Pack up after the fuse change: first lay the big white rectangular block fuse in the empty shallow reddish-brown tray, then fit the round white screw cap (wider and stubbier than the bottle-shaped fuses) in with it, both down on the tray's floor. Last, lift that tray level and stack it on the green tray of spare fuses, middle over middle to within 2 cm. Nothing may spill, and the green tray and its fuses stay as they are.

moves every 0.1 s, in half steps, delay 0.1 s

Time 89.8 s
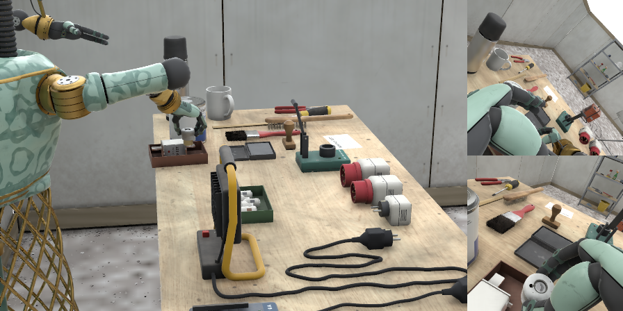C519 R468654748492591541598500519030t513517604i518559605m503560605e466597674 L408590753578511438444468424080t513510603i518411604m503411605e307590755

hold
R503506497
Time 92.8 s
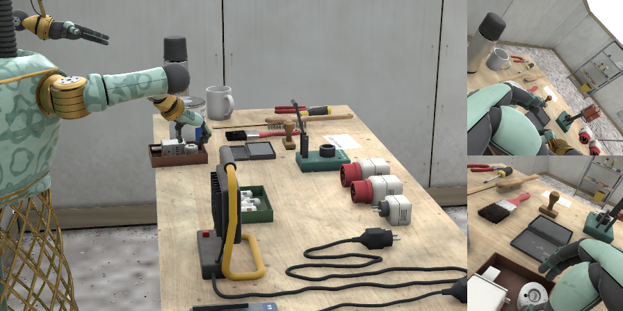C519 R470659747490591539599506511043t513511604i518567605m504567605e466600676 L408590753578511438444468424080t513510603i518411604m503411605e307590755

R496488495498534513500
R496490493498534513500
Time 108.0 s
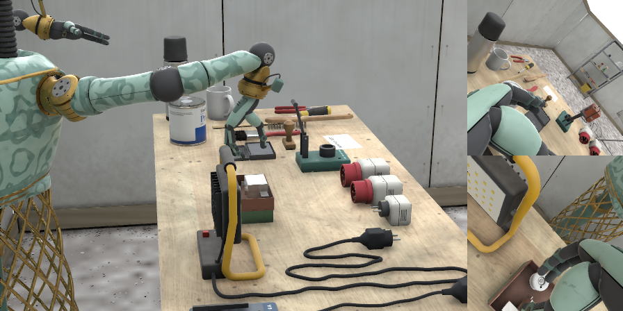C519 R509633649536593501408536484038t513514604i518564606m503565605e466593634 L408590752578511438444468424080t513510603i518411604m503411605e307590755

hold
hold
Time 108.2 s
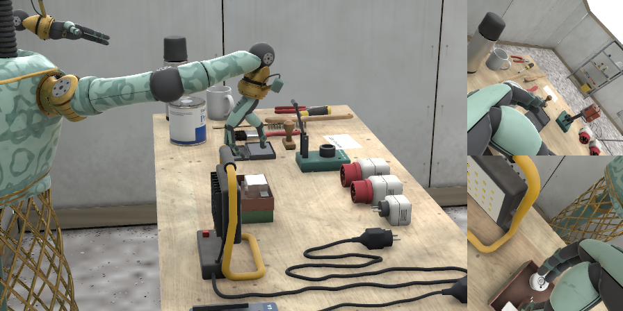C519 R509633649536593501408536484038t513514604i518564606m503565605e466593634 L408590752578511438444468424080t513510603i518411604m503411605e307590755

hold
hold
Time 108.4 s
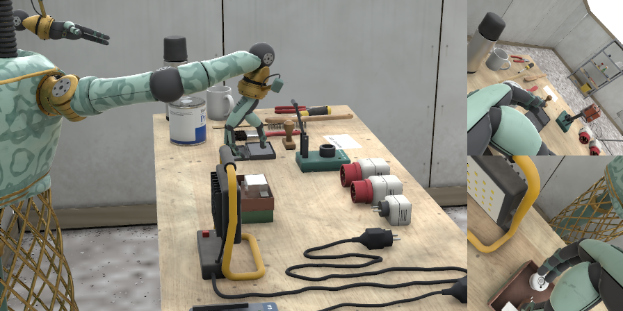C519 R509633649536593501408536484038t513514604i518564606m503565605e466593634 L408590752578511438444468424080t513510603i518411604m503411605e307590755

done
